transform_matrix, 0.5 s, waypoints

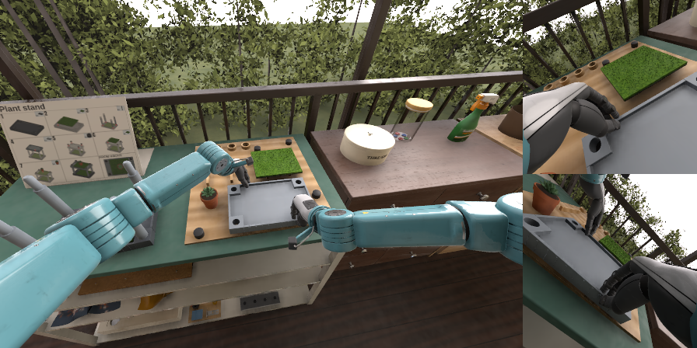R 486 -112 42, 20 4 -98, 96 16 21, 1, tips 15 37 124, 24 53 125, 6 53 125. L 635 56 42, -8 -36 -93, -98 -12 13, 1, tips 16 -40 124, 24 -55 125, 6 -56 124. Base. Head 0 44. Camera 139 0 560, 72 0 -69, 0 -100 0
right matrix: -0.165 0.965 0.205 0.486 0.986 0.160 0.038 -0.112 0.004 0.208 -0.978 0.042; gripper: 0.001; thumb: 0.015 0.037 0.124; index: 0.024 0.053 0.125; middle: 0.006 0.053 0.125
left matrix: 0.159 -0.984 -0.083 0.635 -0.927 -0.120 -0.356 0.056 0.340 0.133 -0.931 0.042; gripper: 0.001; thumb: 0.016 -0.040 0.124; index: 0.024 -0.055 0.125; middle: 0.006 -0.056 0.124
base: 0.000 0.000 0.000
head: 0.000 0.761

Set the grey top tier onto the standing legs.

right matrix: -0.089 0.974 0.209 0.505 0.996 0.086 0.024 -0.081 0.006 0.211 -0.978 0.242; gripper: 0.000; thumb: 0.017 0.053 0.118; index: 0.022 0.044 0.122; middle: 0.005 0.044 0.121
left matrix: 0.089 -0.990 -0.110 0.668 -0.935 -0.045 -0.351 0.077 0.343 0.134 -0.930 0.240; gripper: 0.000; thumb: 0.017 -0.059 0.117; index: 0.022 -0.046 0.121; middle: 0.006 -0.048 0.121
